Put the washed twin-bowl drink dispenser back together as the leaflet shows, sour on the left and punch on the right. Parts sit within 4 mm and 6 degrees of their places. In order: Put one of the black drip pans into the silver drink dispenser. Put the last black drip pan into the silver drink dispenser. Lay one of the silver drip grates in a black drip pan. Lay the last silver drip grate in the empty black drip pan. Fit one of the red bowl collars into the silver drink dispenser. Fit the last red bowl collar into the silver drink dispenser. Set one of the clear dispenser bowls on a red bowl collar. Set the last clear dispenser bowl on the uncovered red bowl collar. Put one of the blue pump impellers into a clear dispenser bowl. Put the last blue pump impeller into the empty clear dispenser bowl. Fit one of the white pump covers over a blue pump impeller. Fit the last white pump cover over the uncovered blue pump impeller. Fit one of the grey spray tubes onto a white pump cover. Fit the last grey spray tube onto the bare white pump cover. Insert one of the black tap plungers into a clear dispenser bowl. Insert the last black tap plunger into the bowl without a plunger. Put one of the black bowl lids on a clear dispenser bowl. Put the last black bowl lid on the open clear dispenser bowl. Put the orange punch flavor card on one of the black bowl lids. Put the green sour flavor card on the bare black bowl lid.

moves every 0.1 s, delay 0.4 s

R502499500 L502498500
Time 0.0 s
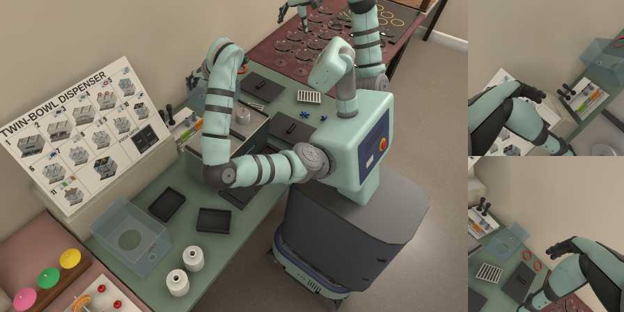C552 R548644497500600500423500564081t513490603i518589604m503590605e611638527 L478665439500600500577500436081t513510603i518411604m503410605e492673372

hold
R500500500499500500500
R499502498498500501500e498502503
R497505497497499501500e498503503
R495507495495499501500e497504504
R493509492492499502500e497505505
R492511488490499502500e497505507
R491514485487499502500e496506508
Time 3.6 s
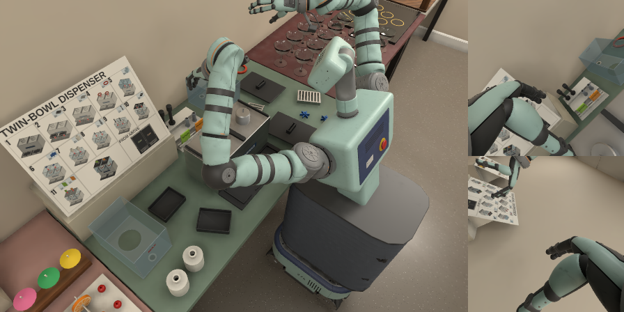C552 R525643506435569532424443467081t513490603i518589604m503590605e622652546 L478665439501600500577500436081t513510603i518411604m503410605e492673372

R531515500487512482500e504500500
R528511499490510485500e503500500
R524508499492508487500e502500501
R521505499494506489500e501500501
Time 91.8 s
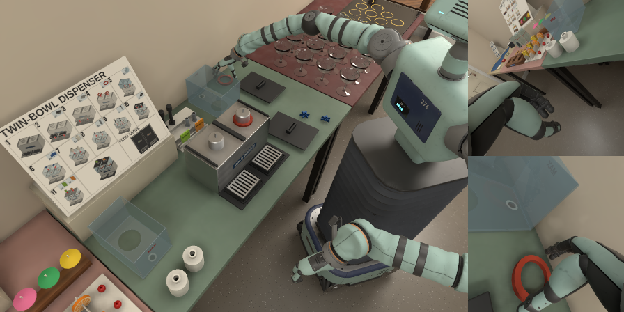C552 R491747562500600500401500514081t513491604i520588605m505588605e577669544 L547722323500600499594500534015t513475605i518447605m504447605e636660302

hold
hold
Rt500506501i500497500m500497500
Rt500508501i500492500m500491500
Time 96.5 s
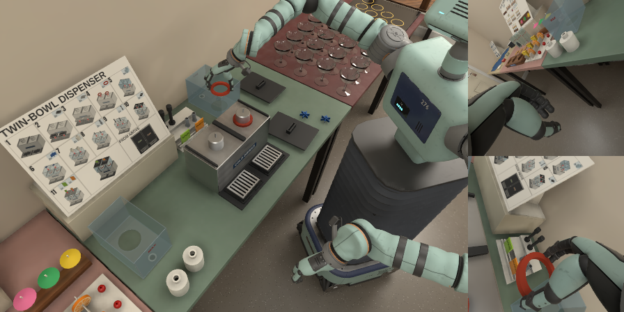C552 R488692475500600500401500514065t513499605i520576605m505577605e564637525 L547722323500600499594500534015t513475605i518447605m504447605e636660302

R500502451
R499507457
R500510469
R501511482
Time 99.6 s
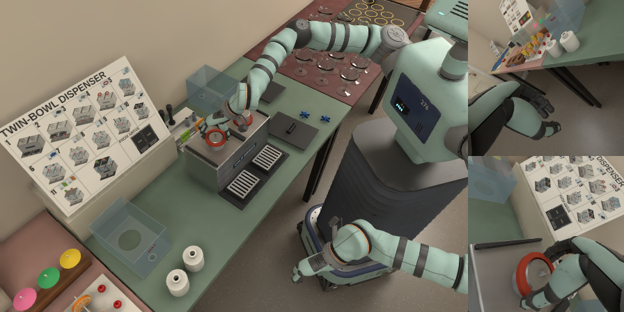C552 R485704430500600502401500514065t513499605i520576605m505577605e552645487 L547722323500600500594500534015t513475605i518447605m504447605e636660301

R501503501
R501503501
R501503501
R502504501
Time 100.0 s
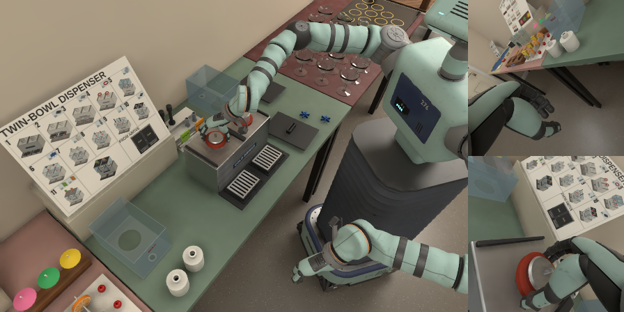C552 R485707431500600502401500514065t513499605i520576605m505577605e551646487 L547722323500600500594500534015t513475605i518447605m504447605e636660301

R502504501
R501504502
R501504502
R501502501
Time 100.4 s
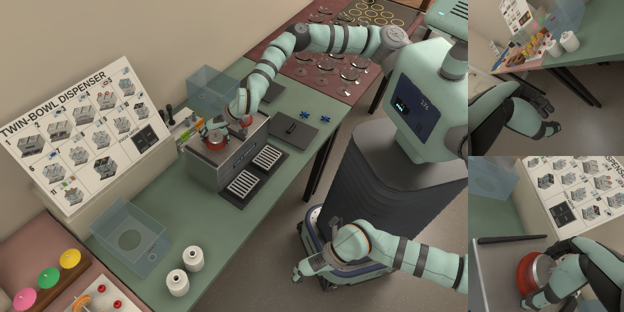C552 R485709430500600502401500514065t513499605i520576605m505577605e551647487 L547722323500600500594500534015t513475605i518447605m504447605e636660301

R501500501
hold
hold
Rt500508501i499495501m500497500
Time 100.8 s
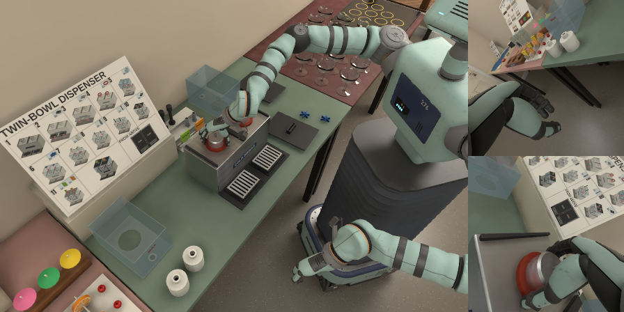C552 R485711431500600502401500514065t513499605i520576605m505577605e551649486 L547722323500600500594500534015t513475605i518447605m504447605e636660301

Rt500501500i500499500m500499500
Rt500499500i500501500m500501500
Rt500499500i500501500m500502500
Rt500498500i500502500m500502500
Rt500498500i500503500m500503500
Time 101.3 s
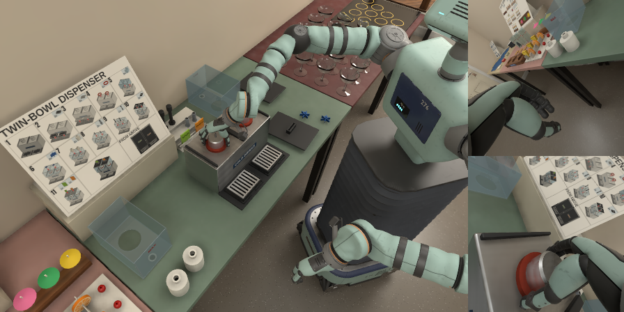C552 R485712431500600502401500514065t513499605i520577605m505577605e551649486 L547722323500600500594500534015t513475605i518447605m504447605e636660301

Rt500495499i500506500m500508500
Rt500497500m500506500
Ri500504500m500504500
hold
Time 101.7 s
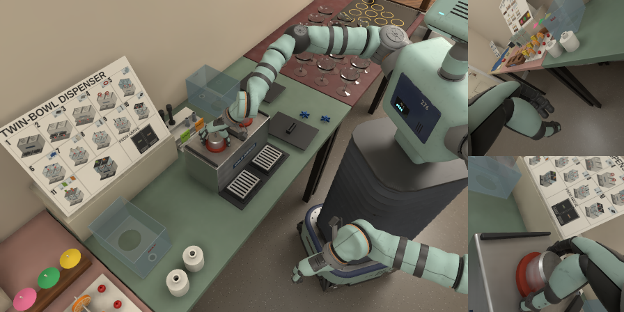C552 R485712431500600502401500514070t513496605i520578605m505579605e551649486 L547722323500600500594500534015t513475605i518447605m504447605e636660301

hold
hold
hold
hold
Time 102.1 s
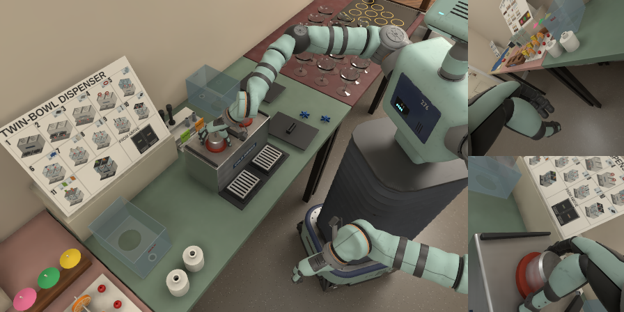C552 R485712431500600502401500514081t513492604i520586605m505586605e551649486 L547722323500600500594500534015t513475605i518447605m504447605e636660301

hold
hold
R501497501
R501493501
R501490501
R501488502
R501489502
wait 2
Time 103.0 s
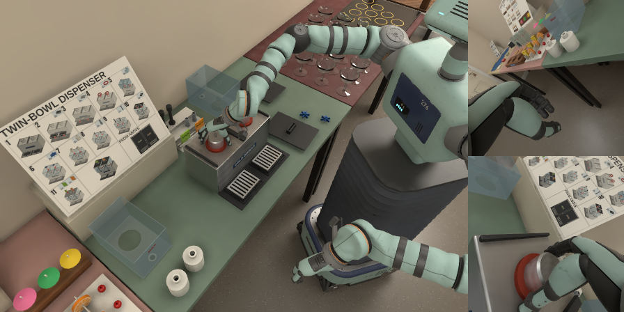C552 R485710430500600502401500514081t513493604i520586605m505586605e551648486 L547722323500600500594500534015t513475605i518447605m504447605e636660301

hold
hold
Ri499501500
Rt500499499i498502499m499502500
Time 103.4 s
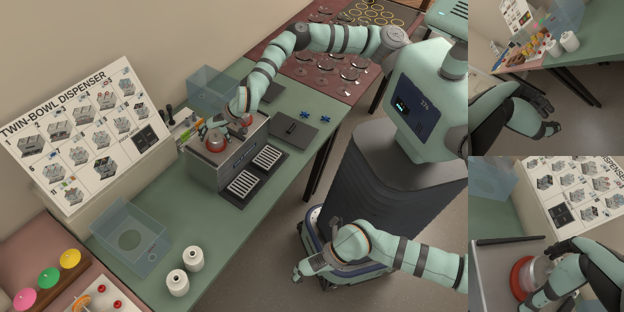C552 R485707431500600502401500514081t513493604i520586605m505586605e551647487 L547722323500600500594500534015t513475605i518447605m504447605e636660301

Rt500497499i498503499m499503500
Rm498503500
Rm499502500
hold
Rm500501500
hold
R502496503500499500500t500509501i500495501m500495500
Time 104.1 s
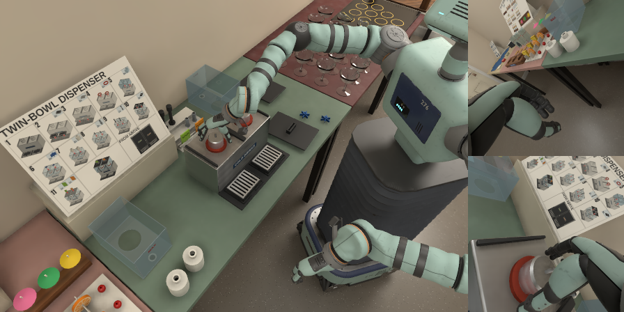C552 R485707431500600502401500514081t513490603i518587605m504588605e551647487 L547722323500600500594500534015t513475605i518447605m504447605e636660301

R501491507500497499500t500515501i500490501m500490500e501495505
R501487512499493499500t499515501i500489500m500488500e501492513
R502486518499488498500t499512500i500492499m500488500
R503486523500485497500t500512500i500492499m500488500
R503487525500483496500t500513500i500488500m500488500
R502488525500482496500t500513500i500488500m500488500
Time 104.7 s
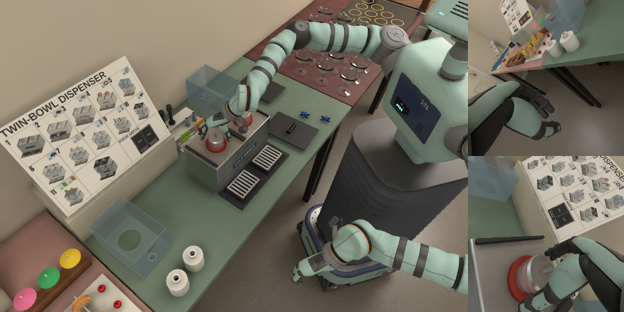C552 R485706432501600502401500512074t513497604i518583606m504584605e552645488 L547722323500600500594500534015t513475605i518447605m504447605e636660301

R501489523500482497500t500510500i500488500m500488500
R501490522500482497500t500500499i500499500m500499500
R502490522501481496500t501510498i500492499m500496499
R502492521502481496500t500502500i500496500m500496500
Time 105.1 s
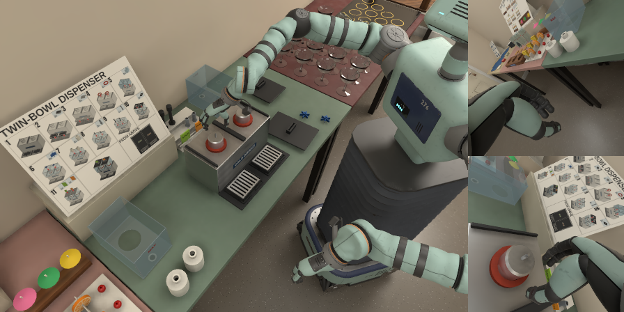C552 R486700441504600503401504490044t513513605i518570605m504569605e553643501 L547722323500600500594500534015t513475605i518447605m504447605e636660301

R502492520502482497500i500495500
R503493520501482497500t500502500i500497500m500499500
R504493519502481497500t501515496i499490497m500496498
R504494519502481497500t500501500i500499500m500499500
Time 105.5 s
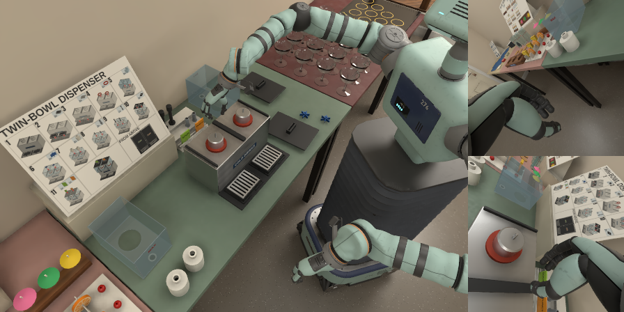C552 R486696450508600505408509462027t513521604i518561605m504561605e556644511 L547722323500600500594500534015t513475605i518447605m504447605e636660302

R505494518502482497500t500495501i500502501
R506494518503482497500
R507494518503481498500
R507495517503481498500i500501500
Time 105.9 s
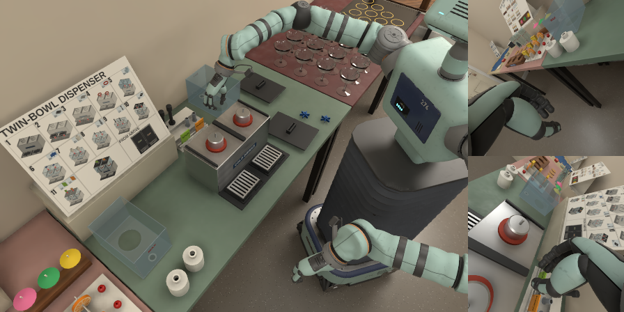C552 R487694459511599510423515438015t513528603i518553605m504556605e557645516 L547722323500600500594500534015t513475605i518447605m504447605e636660301

R508496517503482498500
R508496517503482498500
R508496517503482498500
R508497517503482499500
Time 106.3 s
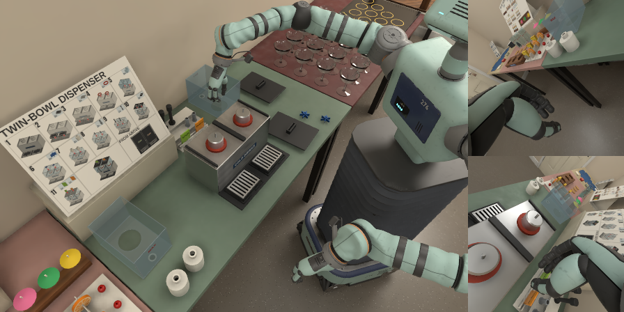C552 R489692467510598517444520420019t513524604i518555605m504556605e558647519 L547722323500600500594500534015t513475605i518447605m504447605e636660302

R508498517504482499500
R509499517504482499500e501498500
R509499517504482499500
R508500518504482500500
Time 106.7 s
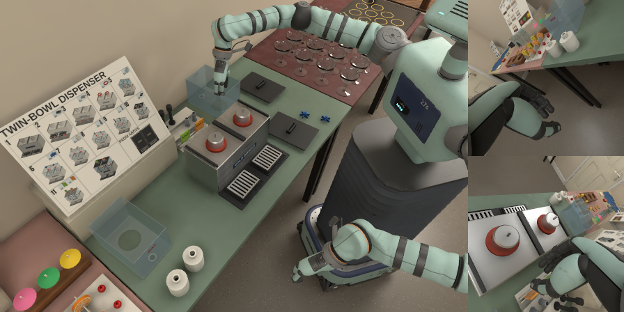C552 R492690475507597524469525408020t513523604i518555605m504556605e558648520 L547722323500600500594500534015t513475605i518447605m504447605e636660302

R508501518503482500500
R508502519503482500500
R507503519504482500500
R507505519504482501500
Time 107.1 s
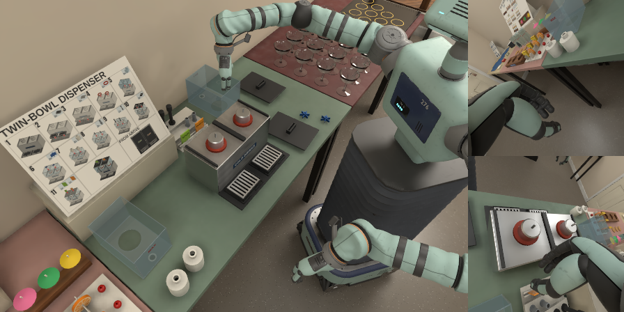C552 R495690483501595530496530405020t513523604i518556605m504556605e559647521 L547722323500600499594500534015t513475605i518447605m504447605e636660302

R506507518503482501500
R505509518503481501500
R504512518504481501500
R503514518504482502500
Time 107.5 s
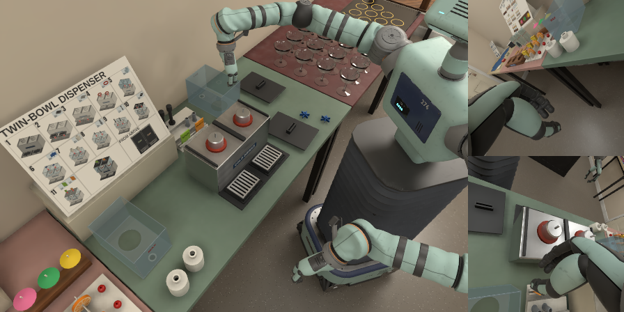C552 R498692491491594534523535409020t513523604i518556605m504556605e561648524 L547722323500600499594500534015t513475605i518447605m504447605e636660302

R502517517503482502500
R502519516503482502500
R501520515503483502500
R500519512502486502500
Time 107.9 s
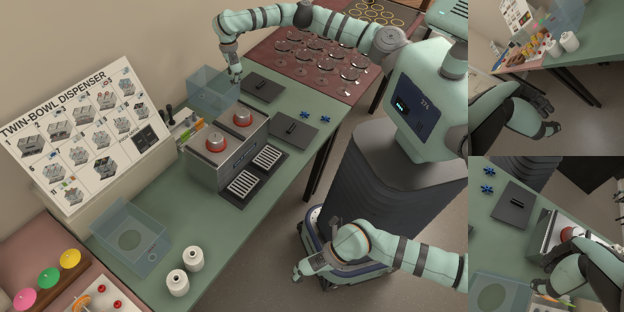C552 R499697499479592534547540421020t513523604i518556605m504556605e562651527 L547722323500600499594500534015t513475605i518447605m504447605e636660302

R500515508501489502500
R500510505501493501500
hold
R501499500
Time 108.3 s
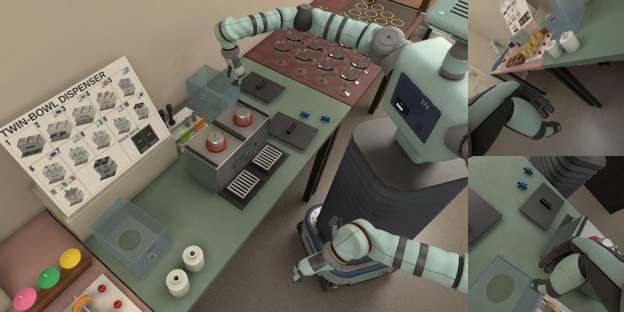C552 R499705506467589531565545439020t513523604i518556605m504556605e564656530 L547722323500600499594500534015t513475605i518447605m504447605e636660302

hold
hold
hold
hold
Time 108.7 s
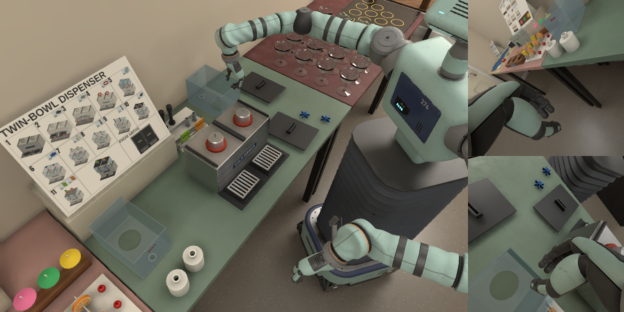C552 R498711509463589528571547447020t513523604i518556605m504556605e564659530 L547722323500600499594500534015t513475605i518447605m504447605e636660302

R501499499
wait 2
R501507500500499501500
R501516500
R501523500
R501526500
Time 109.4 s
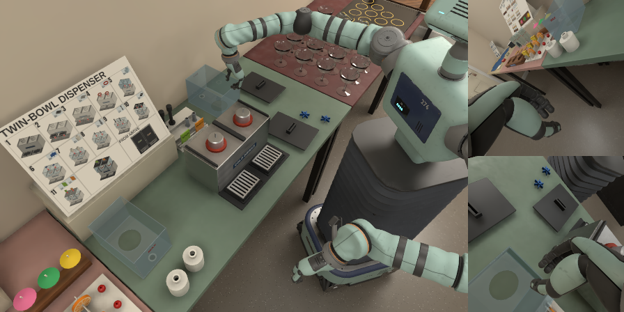C552 R498711508463588528571547447020t513523604i518556605m504556605e564659530 L547722323500600499594500534015t513475605i518447605m504447605e636660302

R502522500
R502515500e497506496
R502507500
R501501500
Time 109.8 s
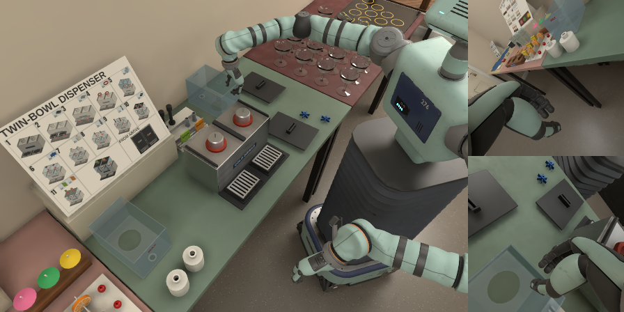C552 R498719508462588528571547447020t513523604i518556605m504556605e564662530 L547722323500600499594500534015t513475605i518447605m504447605e636660302

hold
hold
Rt500503500i500497500m500497500
Rt500505500i500495500m500495500
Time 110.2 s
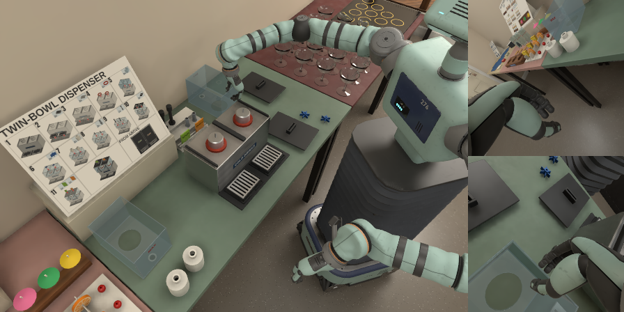C552 R498725508462588528571547447020t513523604i518556605m504556605e564665529 L547722323500600499594500534015t513475605i518447605m504447605e636660302

Ri500495500m500495500
Rt500504500i500495500m500495500
R502499501t500504500i500495500m500495500
Rt500504500i500494500m500495500
Rt500504500i500499500
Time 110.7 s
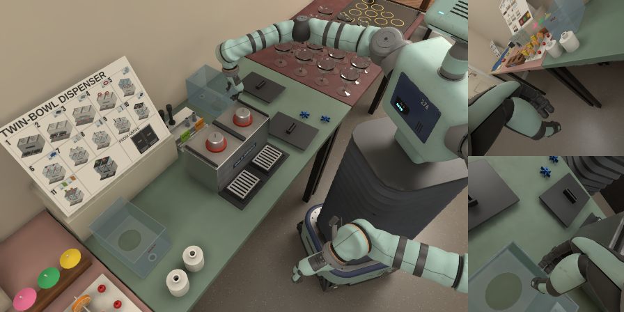C552 R498726508462588528571547447014t513526604i518552605m504553605e564665529 L547722323500600499594500534015t513475605i518447605m504447605e636660302

R501498500t500505498i500496498m500498499
Rt501512496i499493497m500497498
Rt501516493i499489495m500495496
Rt501514495
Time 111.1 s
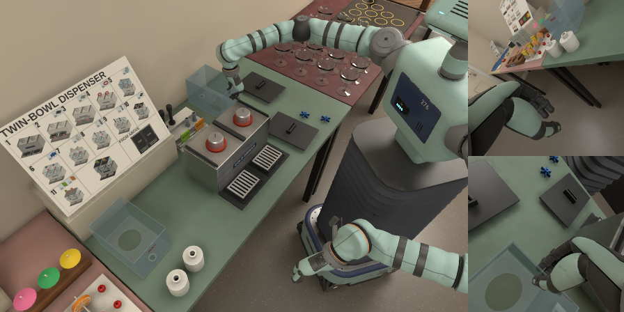C552 R498726509462588528571547447006t513529605i518548606m504548606e564665529 L547722323500600499594500534015t513475605i518447605m504447605e636660302

Ri500489496m500493497
hold
hold
hold
hold
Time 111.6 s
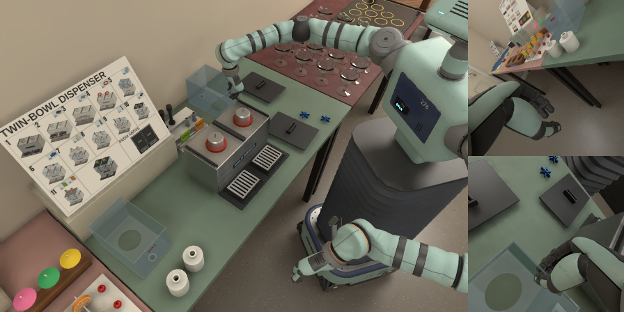C552 R498726509463589527571546447002t513533603i517547605m504548605e564665529 L547722323500600499594500534015t513475605i518447605m504447605e636660302

hold
hold
hold
hold
hold
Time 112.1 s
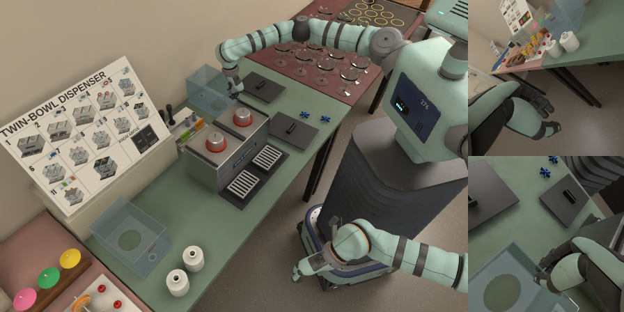C552 R498726508463589527571546447002t513532603i519546605m503547605e564665529 L547722323500600499594500534015t513475605i518447605m504447605e636660302

hold
R501497500
R502492499501501501500
R502486499501503501500
R503482498500507501500
R504480496500511501500
R504478496501514501500
R504477496501517501500
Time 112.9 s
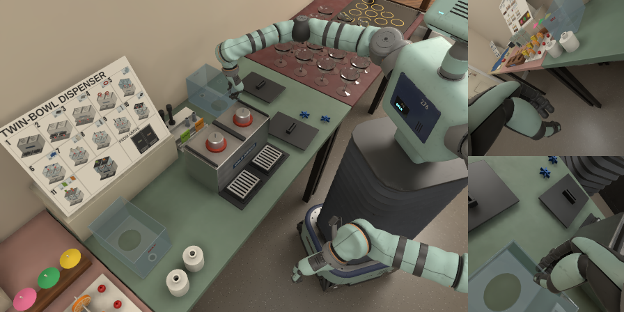C552 R498725508463589528571546447002t514532603i519547605m503547605e564665529 L547722323500600499594500534015t513475605i518447605m504447605e636660302

R504478496501519501500
R504479496501519501500
R504480495501518501500
R504481496501519500500
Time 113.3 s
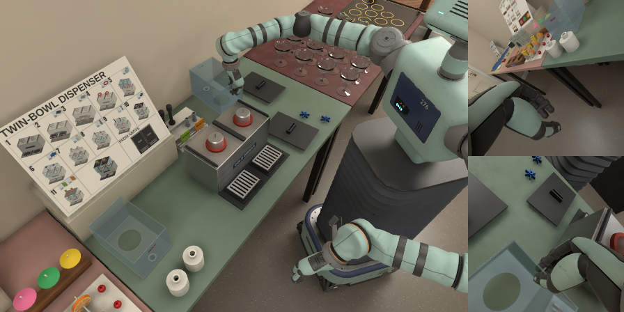C552 R499717507468589533562546436002t514532603i519547605m503547605e564661531 L547722323500600499594500534015t513475605i518447605m504447605e636660301

R503481496501519500500t500512496i498489495
R503482496501518501500
R503482496501518501500
R503483497501518500500
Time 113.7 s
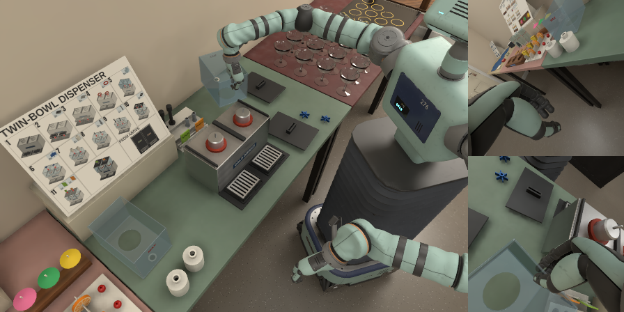C552 R500709506478589541541546421002t514533603i519547605m503547605e565656532 L547722323500600499594500534015t513475605i518447605m504447605e636660302

R503483496501518500500
R502483496502519500500
R502483496502519500500
R503484496502518500500
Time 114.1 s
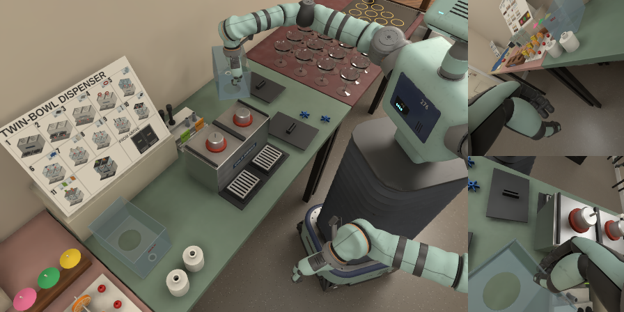C552 R502702504491589545517546413002t514532604i518547605m503547605e566652533 L547722323500600499594500534015t513475605i518447605m504447605e636660302

R503484496502518501500
R502484496501519500500
R502484496501518500500
R502484496502518500500
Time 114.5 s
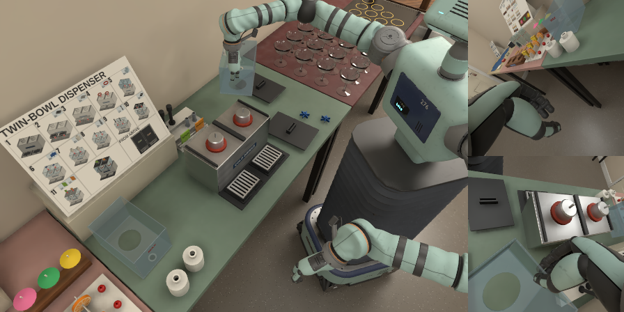C552 R503696503505589546491547412002t513533604i517547605m503547605e566648533 L547722323500600499594500534015t513475605i518447605m504447605e636660302

R502484496501518500500
R502485496501519500500
R502485496501519499500e499490496 Le497501501
R502484496501518499500e500490495
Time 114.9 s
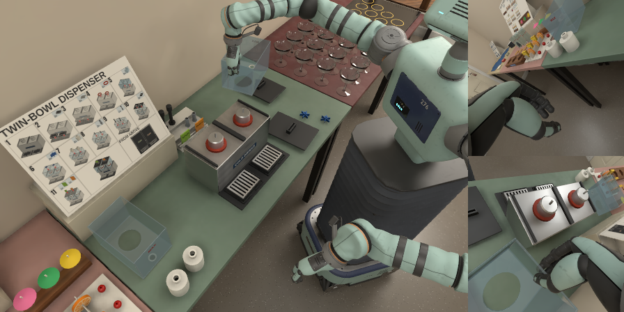C552 R503690501517588543467547418002t513533604i517547605m503547605e567644533 L547722323500600499594500534015t513475605i518447605m504447605e636660302

R502485495501518499500e499490494
R501485495501518499500
R501485495501518499500
R501485494501519499500
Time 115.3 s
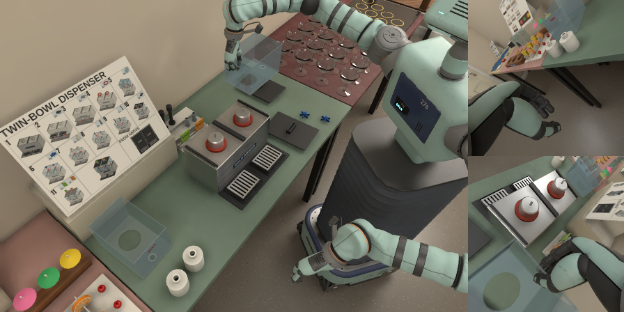C552 R504684499529588537445547431002t513533604i517547605m503547605e568640533 L547722323500600499594500534015t513475605i518447605m504447605e636660302

R501485493501519499500
R501486493501518499500t499511496
R501486493501518500500
R500486492500518499500
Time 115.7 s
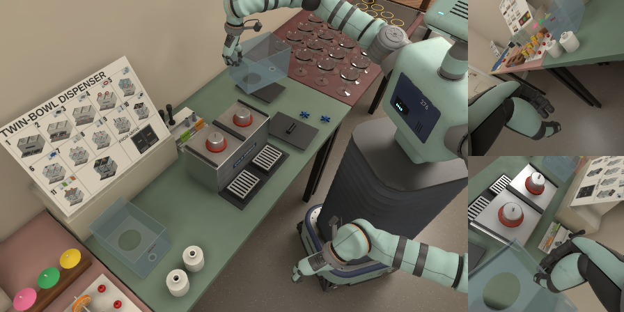C552 R504678497539588527428547449002t513533604i517547605m503547605e568636532 L547722323500600499594500534015t513475605i518447605m504447605e636660302

R499487491500518499500
R499488490501519499500
R498489489500519499500
R497490488500518499500
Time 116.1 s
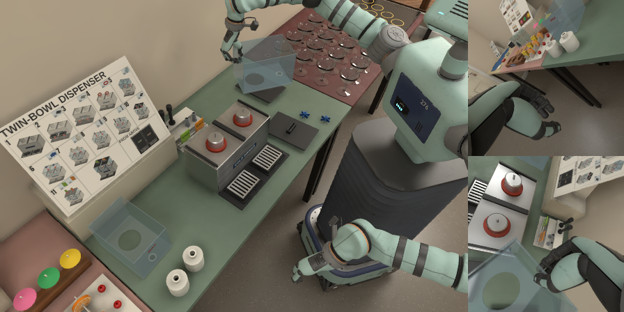C552 R504673494544588515416547472002t513533604i517547605m503547605e568633530 L547722323500600499594500534015t513475605i518447605m504447605e636660302

R497491488500518499500
R496494487500519499500
R495497486500519499500
R495500485500518499500
